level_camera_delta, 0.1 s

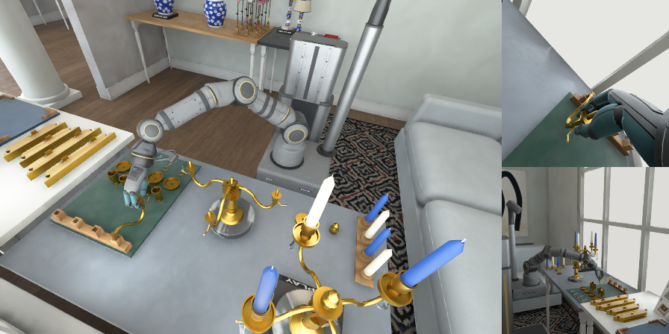R -290 582 422, -4 99 -10, -35 -10 -93, 8, tips 10 30 105, 21 52 105, 5 48 106. Base. Camera 656, 5 70 71, 100 -7 0

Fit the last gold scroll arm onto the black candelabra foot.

R503463507500500500492t501504498i499493498m499493497 B500500500
